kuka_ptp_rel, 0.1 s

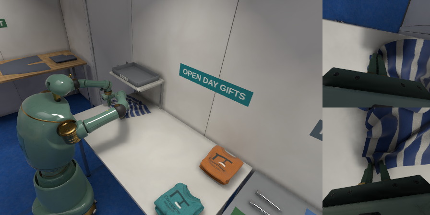R joints 118 10 -107 77 -104 93 -43, 591 -26 14, 0 0 -100, 98 -19 0, 19. L joints 101 39 -80 92 123 -117 1, 591 204 14, 0 0 -100, 100 0 0, 2. Torso joints 154. Base. Camera -31 -1174 997, 56 60 -56, 76 -65 5

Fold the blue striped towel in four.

R: PTP_REL {A1 0.08, A2 0.10, A3 0.02, A4 0.18, A5 0.01, A6 0.03, A7 0.06}
R: GRIP(18.8)
L: GRIP(0.1)
